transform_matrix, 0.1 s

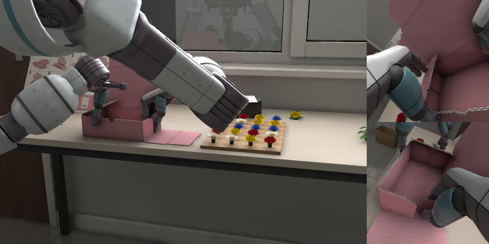R 776 -87 773, -20 6 -98, 20 98 2, 0, tips 24 48 153, 29 66 155, 6 65 152. L 725 95 838, 25 30 -92, -89 -30 -34, 109, tips 18 8 152, 29 -122 154, 6 -121 154. Base. Camera -550 -611 1199, 92 28 -28, 29 -96 -2
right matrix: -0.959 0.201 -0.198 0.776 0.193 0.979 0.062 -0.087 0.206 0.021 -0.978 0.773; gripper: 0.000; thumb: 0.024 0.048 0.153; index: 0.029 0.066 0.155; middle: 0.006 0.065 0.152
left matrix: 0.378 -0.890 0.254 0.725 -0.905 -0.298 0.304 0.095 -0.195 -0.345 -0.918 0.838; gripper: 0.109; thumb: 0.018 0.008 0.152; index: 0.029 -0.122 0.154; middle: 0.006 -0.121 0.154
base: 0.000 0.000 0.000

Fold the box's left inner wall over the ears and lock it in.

right matrix: -0.950 0.198 -0.240 0.774 0.192 0.980 0.050 -0.089 0.245 0.001 -0.969 0.745; thumb: 0.023 0.071 0.145; index: 0.029 0.050 0.149; middle: 0.006 0.061 0.151
left matrix: 0.353 -0.916 0.189 0.732 -0.888 -0.265 0.377 0.088 -0.295 -0.301 -0.907 0.830; gripper: 0.093; thumb: 0.025 0.002 0.154; index: 0.031 -0.119 0.155
